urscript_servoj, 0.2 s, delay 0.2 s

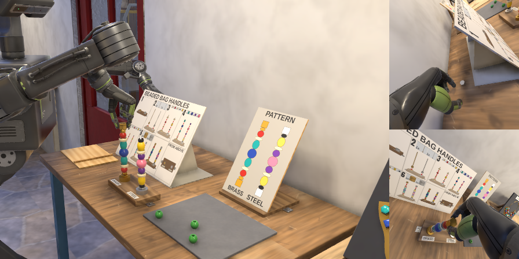R joints 116 12 -96 130 74 -85 111, 326 36 220, -1 0 -100, 98 18 -1, 8, tips 15 30 125, 16 61 126, 6 45 63, -10 43 56, -22 42 51. L joints 90 82 -96 70 126 -67 -60, 446 519 136, -5 -6 -100, -75 66 -1, 20, tips 15 -23 124, 15 -72 125, 6 -43 74, -10 -40 67, -22 -39 60. Torso joints 381. Base. Camera 365 -1178 547, 15 95 -27, 99 -16 2
servoj([2.0161, 0.2122, -1.6809, 2.2751, 1.2853, -1.4785, 1.9327]) # right
rq_move(233) # right
set_thumb([0.015, 0.030, 0.125]) # right
set_index([0.016, 0.061, 0.126]) # right
set_middle([0.006, 0.045, 0.063]) # right
set_ring([-0.010, 0.043, 0.056]) # right
set_little([-0.022, 0.042, 0.051]) # right
servoj([1.5709, 1.4298, -1.6673, 1.2286, 2.2033, -1.1741, -1.0485]) # left
rq_move(202) # left
set_thumb([0.015, -0.023, 0.124]) # left
set_index([0.015, -0.072, 0.125]) # left
set_middle([0.006, -0.043, 0.074]) # left
set_ring([-0.010, -0.040, 0.067]) # left
set_little([-0.022, -0.039, 0.060]) # left
set_torso([0.381])
set_base([0.000, 0.000, 0.0000])

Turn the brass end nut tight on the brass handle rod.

servoj([2.0563, -0.0480, -1.7031, 2.0007, 1.6460, -1.7997, 2.5998]) # right
rq_move(255) # right
set_thumb([0.018, 0.045, 0.120]) # right
set_index([0.018, 0.045, 0.121]) # right
set_little([-0.021, 0.041, 0.051]) # right
servoj([1.5733, 1.4290, -1.6666, 1.2307, 2.2005, -1.1752, -1.0436]) # left
rq_move(204) # left
set_thumb([0.015, -0.024, 0.124]) # left
set_index([0.015, -0.071, 0.125]) # left
set_ring([-0.010, -0.041, 0.066]) # left
set_little([-0.021, -0.040, 0.060]) # left
set_base([0.000, 0.000, -0.0002])
